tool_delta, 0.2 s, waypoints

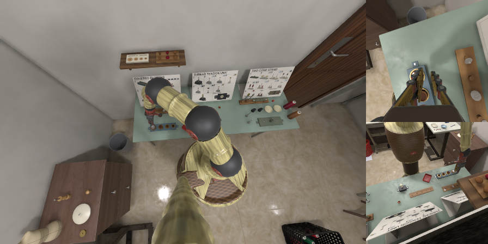R -285 1057 411, -17 98 -6, 13 9 99, 22. Base. Camera 1128, 0 93 36, 100 0 0

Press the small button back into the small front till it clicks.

R503530499505511515500 B500500500
